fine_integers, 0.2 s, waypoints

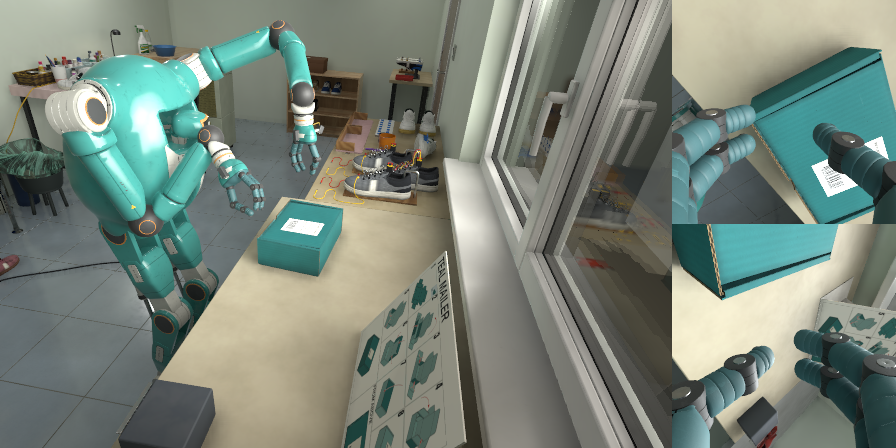R 399 -125 944, 69 -36 -64, 71 13 69, 14, tips 0 -16 146, 12 15 147, -12 15 147. L 458 156 963, 9 -4 -99, 87 -49 10, 40, tips 0 29 145, 12 -28 147, -12 -28 147. Base. Camera 842 -1039 1476, -19 85 -49, 96 26 6
39934,-12489,94377,16293,15963,3348,1352,0,-1565,14569,1152,1509,14700,-1151,1484,14696,45800,15565,96281,26429,15390,893,3991,0,2913,14549,1151,-2776,14663,-1152,-2801,14678,0,0,0

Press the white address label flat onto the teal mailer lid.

done
